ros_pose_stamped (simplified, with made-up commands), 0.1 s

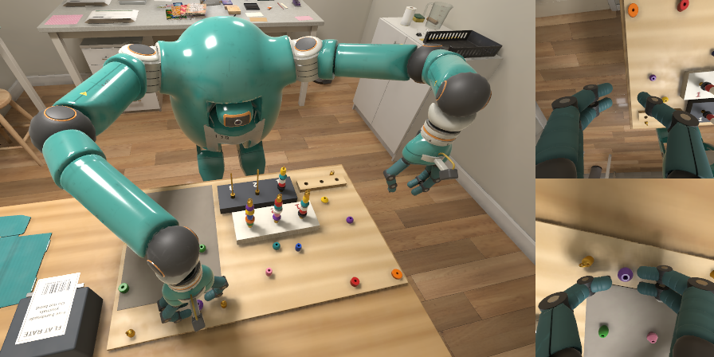R 634 -165 25, 0 0 -100, 23 -97 0, 31, tips 0 -25 129, 12 23 131, -12 23 131. L 534 331 171, 0 1 -100, -17 -99 -1, 34, tips 0 26 145, 12 -25 147, -12 -25 146. Base. Camera 840 -95 622, -65 20 -74, 24 97 5
right_pose: {position: {x: 0.6344, y: -0.1651, z: 0.0251}, orientation: {x: -0.993, y: -0.116, z: -0.003, w: 0.000}}
right_gripper: {position: 0.0306}
right_thumb: {thumb_x: 0.0000, thumb_y: -0.0246, thumb_z: 0.1291}
right_index: {index_x: 0.0115, index_y: 0.0229, index_z: 0.1305}
right_middle: {middle_x: -0.0115, middle_y: 0.0233, middle_z: 0.1307}
left_pose: {position: {x: 0.5340, y: 0.3314, z: 0.1712}, orientation: {x: -0.996, y: 0.086, z: 0.001, w: 0.007}}
left_gripper: {position: 0.0343}
left_thumb: {thumb_x: 0.0000, thumb_y: 0.0264, thumb_z: 0.1452}
left_index: {index_x: 0.0115, index_y: -0.0248, index_z: 0.1466}
left_middle: {middle_x: -0.0115, middle_y: -0.0252, middle_z: 0.1464}
base: {forward: 0.0000, left: 0.0000, turn_left: 0.000}

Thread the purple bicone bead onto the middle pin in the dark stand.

right_pose: {position: {x: 0.6343, y: -0.1651, z: 0.0118}, orientation: {x: -0.994, y: -0.110, z: -0.002, w: 0.000}}
right_gripper: {position: 0.0293}
right_thumb: {thumb_x: 0.0000, thumb_y: -0.0243, thumb_z: 0.1290}
right_index: {index_x: 0.0115, index_y: 0.0225, index_z: 0.1304}
right_middle: {middle_x: -0.0115, middle_y: 0.0229, middle_z: 0.1306}
left_gripper: {position: 0.0346}
left_thumb: {thumb_x: 0.0000, thumb_y: 0.0266, thumb_z: 0.1452}
left_index: {index_x: 0.0115, index_y: -0.0249, index_z: 0.1465}
left_middle: {middle_x: -0.0115, middle_y: -0.0245, middle_z: 0.1463}
